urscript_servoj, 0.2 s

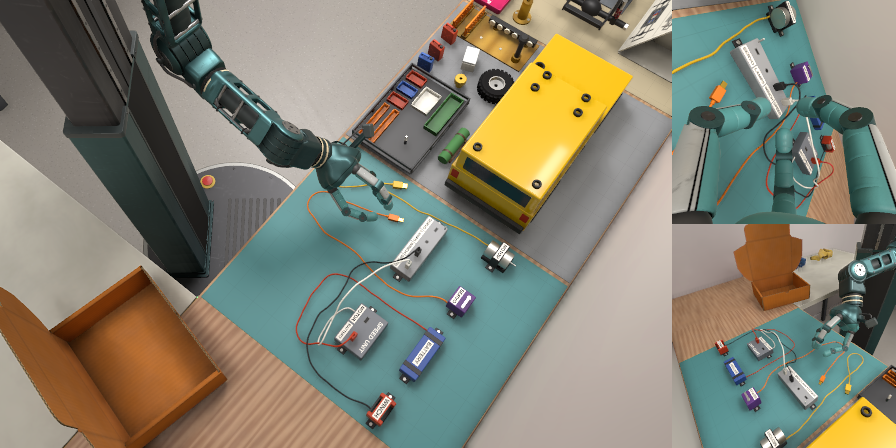R joints 45 -15 102 42 -64 17, 409 -203 913, 71 -51 -48, -26 -83 50, 30, tips 0 -24 153, 20 12 153, -20 12 153. Torso joints 811. Base. Camera 318 -731 2056, 0 39 -92, 100 -1 0
servoj([0.7779, -0.2618, 1.7832, 0.7355, -1.1111, 0.3031])
rq_move(203)
set_thumb([0.000, -0.024, 0.153])
set_index([0.020, 0.012, 0.153])
set_middle([-0.020, 0.012, 0.153])
set_torso([0.811])
set_base([0.000, 0.000, 0.0000])

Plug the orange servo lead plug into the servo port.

servoj([0.8252, -0.2822, 1.7206, 1.0232, -1.0185, 0.3537])
set_thumb([0.000, -0.023, 0.153])
set_index([0.020, 0.011, 0.153])
set_middle([-0.021, 0.012, 0.153])
